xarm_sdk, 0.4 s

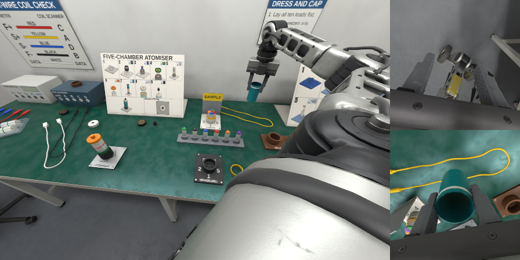R 310 -644 161, 0 -1 -100, -94 -35 0, 44. L 332 333 211, -1 0 -100, 43 -91 0, 57. Base. Head -44 44. Camera 99 -57 439, 52 -50 -70, -70 -72 0
right.set_servo_cartesian([310.1, -644.4, 161.3, 179.8, -0.5, -69.8])
right.set_gripper_position(342)
left.set_servo_cartesian([331.7, 332.5, 211.4, -179.9, 0.3, 25.2])
left.set_gripper_position(444)
base.move(0.0, 0.0, 0.0)
head.move(-44.1, 44.1)

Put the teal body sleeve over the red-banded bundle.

right.set_servo_cartesian([345.6, -555.4, 170.2, 180.0, 0.1, -63.6])
right.set_gripper_position(265)
head.move(-44.0, 44.0)
